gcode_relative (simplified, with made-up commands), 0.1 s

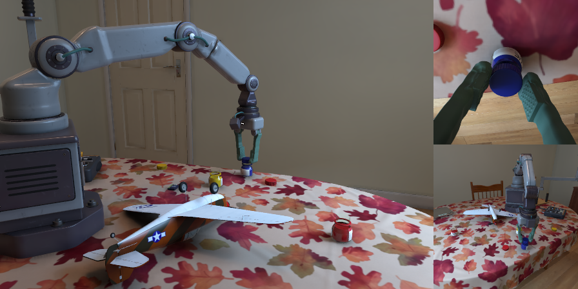R 547 112 820, 1 -1 -100, -34 94 -1, 30. Camera 42 -768 1115, 40 88 -25, 91 -42 0

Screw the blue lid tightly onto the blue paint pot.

G91 G1 X0.0 Y-0.1 Z-1.2 A-0.1 B0.2 C-11.5 S0.0
